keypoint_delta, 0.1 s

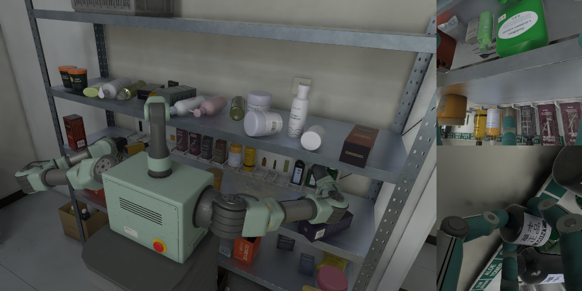R 534 588 1171, 45 30 84, -15 95 -26, 31, tips 0 -10 146, 27 15 153, -25 15 152. L -362 740 1096, 43 85 30, -85 27 45, 142, tips 0 82 147, 71 -41 147, -71 -41 147. Base. Camera 1766, 2 44 90, 100 -5 0

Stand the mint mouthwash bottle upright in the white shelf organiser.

R499506500498513496502485503t500505498i486493496m514493496 L500500500 B500500500
